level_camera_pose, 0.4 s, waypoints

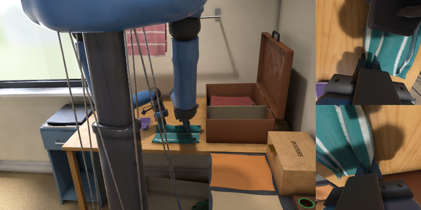R 119 735 1388, 25 97 -4, 17 0 99, 20. L -18 735 1411, 19 98 -4, -16 0 -99, 20. Base. Camera 1516, -3 38 92, 100 8 0
R530684597525597496517500599020 L495684603519598496484500401020 B500500500

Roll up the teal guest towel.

R530683597525597496516500599019 L495684603519598498484501401015
